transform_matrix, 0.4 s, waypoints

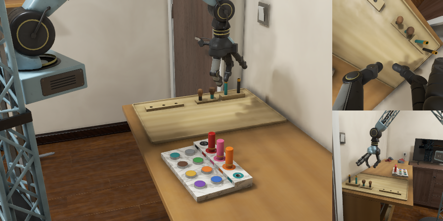R 725 -186 154, 8 2 -100, 97 23 9, 25, tips 0 -25 175, 30 122 160, 0 23 178, -30 124 157. Camera -374 -1220 690, 56 72 -41, 78 -63 -4
matrix: -0.231 0.969 0.084 0.725 0.973 0.230 0.019 -0.186 -0.001 0.086 -0.996 0.154; gripper: 0.025; thumb: 0.000 -0.025 0.175; index: 0.030 0.122 0.160; middle: 0.000 0.023 0.178; ring: -0.030 0.124 0.157

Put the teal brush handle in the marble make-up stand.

matrix: -0.231 0.968 0.101 0.848 0.973 0.229 0.025 -0.089 0.001 0.104 -0.995 0.125; index: 0.030 0.123 0.158; ring: -0.030 0.125 0.157
